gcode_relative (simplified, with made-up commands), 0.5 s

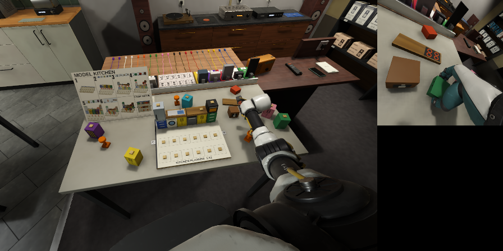R 490 -625 16, 0 0 -100, 65 -76 0, 47, tips 15 17 124, 23 79 125, 6 79 125, -10 40 61, -21 40 55. Base. Head -24 50. Camera 61 -36 695, 58 -26 -77, -41 -91 0

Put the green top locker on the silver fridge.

G91 G1 X0.7 Y2.2 Z10.1 A0.1 B0.0 C0.5 S31.8
M100 (thumb) 0.7 1.0 0.1
M100 (middle) 0.4 0.3 1.0
M100 (ring) 0.1 0.9 -2.7
M100 (little) -0.7 0.6 -2.6
